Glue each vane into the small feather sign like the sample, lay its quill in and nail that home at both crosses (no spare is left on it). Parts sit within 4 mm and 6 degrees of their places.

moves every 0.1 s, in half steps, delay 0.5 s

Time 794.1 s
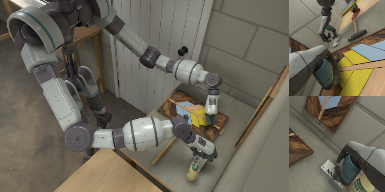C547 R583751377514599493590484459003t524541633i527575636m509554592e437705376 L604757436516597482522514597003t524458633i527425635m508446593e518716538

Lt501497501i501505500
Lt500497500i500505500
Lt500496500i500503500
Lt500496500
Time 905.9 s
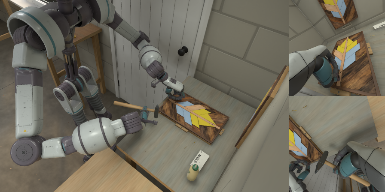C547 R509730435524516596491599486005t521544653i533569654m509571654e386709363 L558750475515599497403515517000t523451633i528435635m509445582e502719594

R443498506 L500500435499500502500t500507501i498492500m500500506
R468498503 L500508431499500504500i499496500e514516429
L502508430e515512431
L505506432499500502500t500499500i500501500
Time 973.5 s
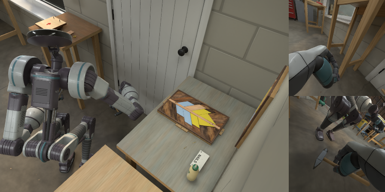C547 R444909595493600496417492445007t521549653i533576654m509576654e492825513 L325862585557570542559500419000t524451632i528435635m509446585e295813427

R500456500e496456499 L500458500e488466502
R500458500e496456499 L500460500e488466502
R500460500e496458499 L500462500e488466502
R500460500e496460499 L500462500e488468502
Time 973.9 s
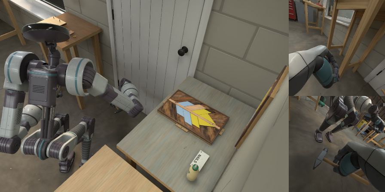C547 R444900595493600496417492445007t521548653i534575654m509576654e491815513 L325853585557570542559500419000t524451632i528435635m509446585e292806428

R500460500e496460499 L500460500e488468503
R501458502e496460499 L500460500e488468503
R501458502e496460499 L500460500e488468503
R500460500e498460499 L500462500e488468503
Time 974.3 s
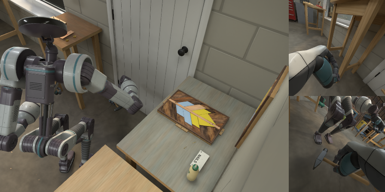C547 R444891595493600496417492445007t521548653i534575654m509576654e490806513 L325845585557570542559500419000t524451632i528435635m509446585e290799428

R499460498e498460499 L500462500e488468503
R500456500e498460499 L500458500e486466502
R500458500e498460501 L500458500e486466502
R500460500e498460501 L500460500e487466504
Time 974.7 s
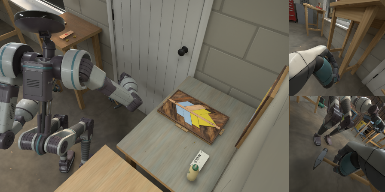C547 R444882595493600496417492445007t521548653i534575654m509576654e489798513 L325836585557570542559500419000t524451632i528435635m509446585e287792428

R500458500e498462499 L500460500e487466504
R500456500e498460499 L500458500e485466505
R500456500e498460501 L500458500e485466505
R500456500e498460501 L500458500e485466505
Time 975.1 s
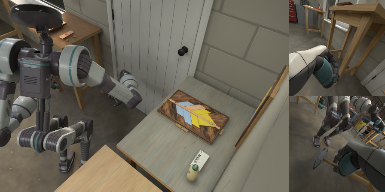C547 R444874595493600496417492445007t521548653i534575654m509576654e489789513 L325828585557570542559500419000t524451632i528435635m509446585e285784429

R500458500e498460501 L500460500e485466505
R500460500e498460501 L500460500e485464505
R500458500e498460501 L500460500e483464505
R500458500e498460499 L500460500e483464505
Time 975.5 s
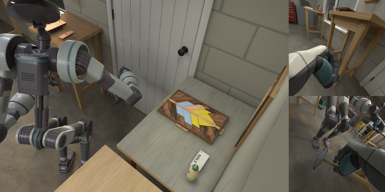C547 R444865595493600496417492445007t521548653i534575654m509576654e488781513 L325819585557570542559500419000t524451632i528435635m509446585e282777429

R500456500e498460499 L500460500e481464506
R500458500e498460501 L500460500e479462506
R500458500e498458499 L499458498e477462507
R499460498e496460499 L499460498e477462507
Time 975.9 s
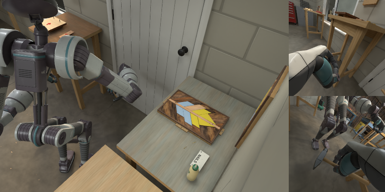C547 R444856595493600496417492445007t521548653i534575654m509576654e488772512 L325810585557570542559500419000t524451632i528435635m509446585e278769430

R499462498e494460500 L499466498e485464506
R499470498e490460501 L500472500498500501500e495466504
R499478498e490468501 L499480498e499472502
R499486498e494482500 L499488498e498482501
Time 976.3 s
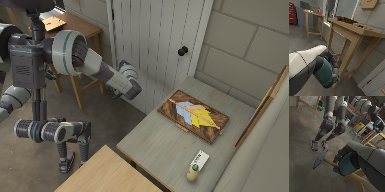C547 R444848595493600496417492445007t521548653i534575654m509576654e487764512 L325801585557570542559500419000t524451632i528435635m509446585e274761431

R499494496e498494499 Le498492499
L499496498
R500496500
R500496500
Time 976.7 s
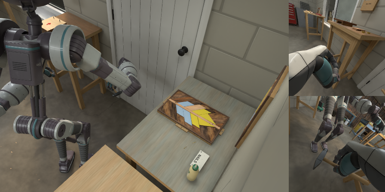C547 R444842594493600496417492445007t521548653i534575654m509576654e485756512 L325795585557571542559500419000t524451632i528435635m509446585e272754432

hold
hold
R501490504 L501492502i500501499e514502498
R502476508e497484503 L502480506e541496490
